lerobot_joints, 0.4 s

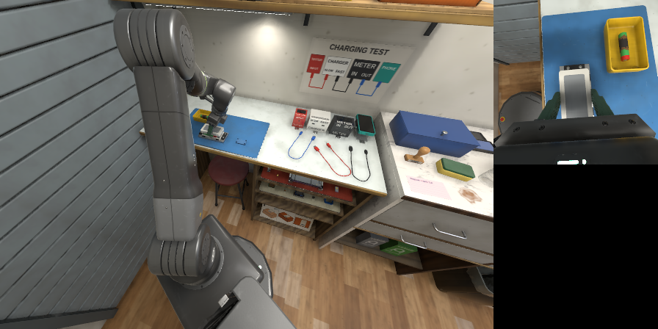R joints 46 42 75 28 59 -87, 473 -384 60, 36 19 -91, 46 -89 0, 57. Torso joints 428. Base. Camera -115 -54 602, 44 -43 -79, -70 -72 0
{"j1.pos": 46.0, "j2.pos": 42.3, "j3.pos": 74.9, "j4.pos": 27.5, "j5.pos": 58.8, "j6.pos": -87.3, "grip.pos": 52, "t1.pos": 427.8, "forward.pos": 0.0, "left.pos": 0.0, "turn_left.pos": 0.0}

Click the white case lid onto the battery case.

{"j1.pos": 46.1, "j2.pos": 44.1, "j3.pos": 75.4, "j4.pos": 28.2, "j5.pos": 56.7, "j6.pos": -88.7, "grip.pos": 43, "t1.pos": 427.7, "forward.pos": 0.0, "left.pos": 0.0, "turn_left.pos": 0.0}
